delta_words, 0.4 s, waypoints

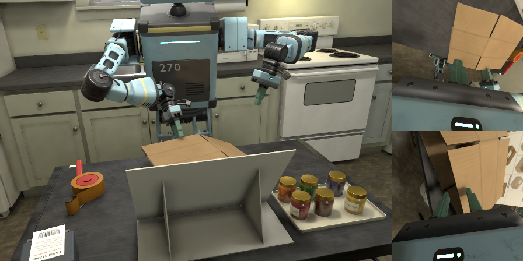R -88 519 1170, 28 75 -59, 33 -66 -68, 40. L 239 380 1180, -34 93 -17, -83 -38 -41, 0. Base. Camera 1362, -1 39 92, 100 3 0

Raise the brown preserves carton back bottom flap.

R right 9 down 13 near 19 tipnear 3 tipright 1 L right 0 open 1 B500500500
